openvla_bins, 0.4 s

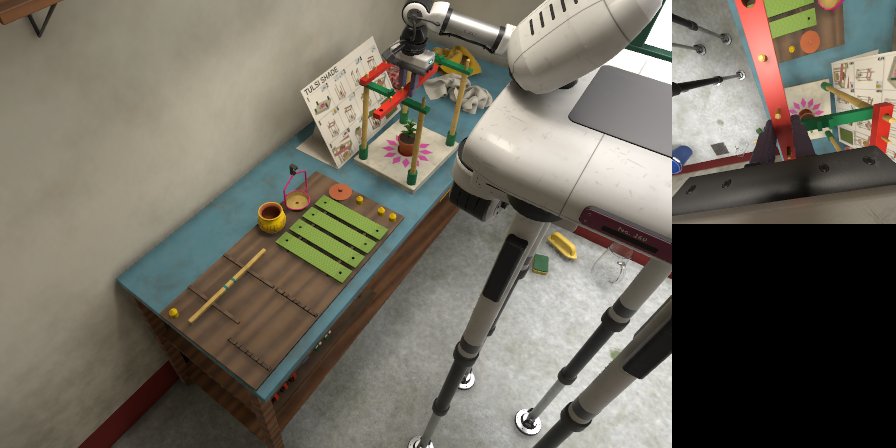R 195 -367 1341, 0 65 76, -78 -47 40, 21. Base. Camera 1189, -1 -65 -76

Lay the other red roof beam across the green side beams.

191 83 161 127 129 129 1 128 128 128
